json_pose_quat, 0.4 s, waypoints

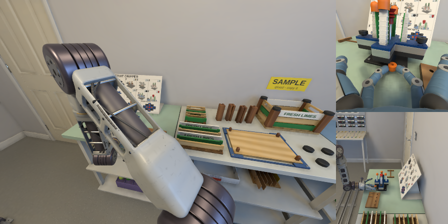R 882 -181 40, 64 -75 -16, -75 -66 9, 126, tips 18 -99 131, 18 104 128, -18 16 149, -18 -16 149. Base. Head -52 31. Camera 295 119 511, 52 -68 -51, -79 -61 0
{"arm": {"position": [0.882, -0.181, 0.040], "rotation": [0.296, 0.704, -0.288, 0.577], "gripper": 0.126, "thumb": [0.018, -0.099, 0.131], "index": [0.018, 0.104, 0.128], "middle": [-0.018, 0.016, 0.149], "ring": [-0.018, -0.016, 0.149]}, "base": [0.000, 0.000, 0.000], "head": [-0.915, 0.541]}

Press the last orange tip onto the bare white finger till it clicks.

{"arm": {"position": [0.863, -0.159, 0.042], "rotation": [0.294, 0.703, -0.290, 0.579], "middle": [-0.018, 0.004, 0.145], "ring": [-0.018, -0.004, 0.145]}, "head": [-0.907, 0.544]}
